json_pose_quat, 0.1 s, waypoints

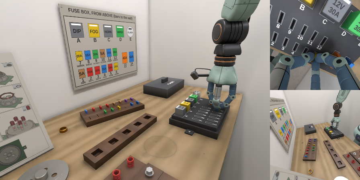R 203 -256 47, 0 0 -100, -21 -98 0, 0, tips 0 -10 145, 4 5 144, -6 5 144. Base. Camera 241 308 282, 44 -84 -31, -89 -45 -4
{"arm": {"position": [0.203, -0.256, 0.047], "rotation": [0.001, -0.995, 0.104, -0.002], "gripper": 0.000, "thumb": [0.000, -0.010, 0.145], "index": [0.004, 0.005, 0.144], "middle": [-0.006, 0.005, 0.144]}, "base": [0.000, 0.000, 0.000]}

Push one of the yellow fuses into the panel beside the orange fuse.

{"arm": {"position": [0.204, -0.257, 0.044], "rotation": [0.000, -0.995, 0.105, -0.001], "gripper": 0.007, "thumb": [0.000, 0.002, 0.138], "index": [-0.009, -0.005, 0.134], "middle": [0.007, -0.004, 0.134]}, "base": [0.000, 0.000, 0.001]}
